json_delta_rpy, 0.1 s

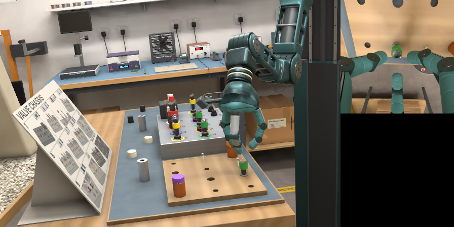R 532 79 104, -1 0 -100, -93 -37 1, 34, tips 0 -26 152, 22 13 152, -22 13 152. Base. Camera 1274 640 452, -65 -71 -26, -71 69 -10

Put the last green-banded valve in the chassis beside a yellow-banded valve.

{"arm": {"position": {"x": 0.0, "y": 0.0, "z": -0.9}}}
